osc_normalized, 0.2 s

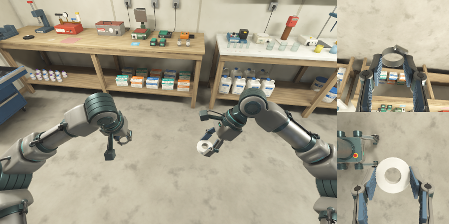R 466 -135 1122, -1 44 -90, 100 3 0, 51. L 502 166 1125, 35 1 -94, -1 100 1, 34. Base. Head 0 42. Camera 130 -2 1594, 74 0 -68, 0 -100 0

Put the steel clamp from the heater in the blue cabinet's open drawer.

[0.000, -0.002, 0.000, 0.000, 0.000, 0.000, 0.14, 0.000, -0.002, 0.000, 0.000, 0.000, 0.000, 0.46, 0.341, 0.056, 0.058, 0.000, 0.000]
